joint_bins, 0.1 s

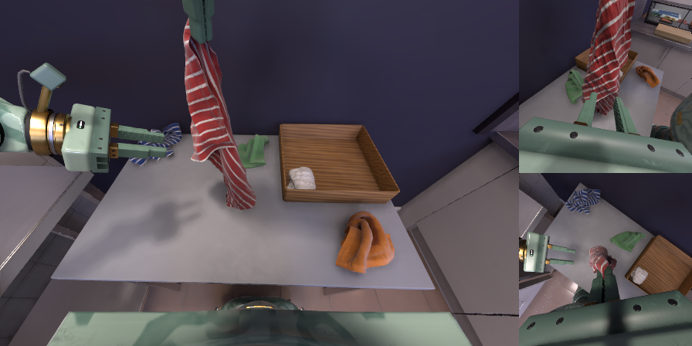R joints 136 3 -85 75 -103 109 -5, 452 80 1273, 28 20 -94, 73 -68 7, 2. L joints 79 88 -67 134 129 -45 -24, 410 203 1100, 37 -78 -51, -92 -38 -9, 30. Torso joints 309. Base. Head 0 52. Camera 153 0 1338, 62 0 -79, 0 -100 0

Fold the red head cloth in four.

128 128 128 127 127 128 141 1 128 127 128 129 122 129 136 70 128 128 128 128 128 128
